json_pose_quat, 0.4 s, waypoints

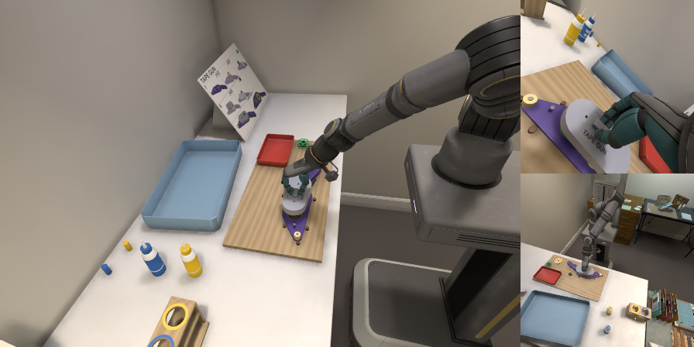R 473 75 88, 0 0 -100, 100 0 0, 9, tips 13 28 104, 17 50 105, 4 50 105. Base. Camera 372 649 662, 25 -72 -65, -96 -25 -9
{"arm": {"position": [0.473, 0.075, 0.088], "rotation": [0.001, -0.708, -0.706, 0.000], "gripper": 0.009, "thumb": [0.013, 0.028, 0.104], "index": [0.017, 0.050, 0.105], "middle": [0.004, 0.050, 0.105]}, "base": [0.000, 0.000, 0.000]}

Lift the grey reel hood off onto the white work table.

{"arm": {"position": [0.535, 0.076, 0.090], "rotation": [0.001, -0.708, -0.706, -0.001], "gripper": 0.000, "thumb": [0.014, 0.041, 0.099], "index": [0.017, 0.041, 0.102], "middle": [0.004, 0.046, 0.103]}}
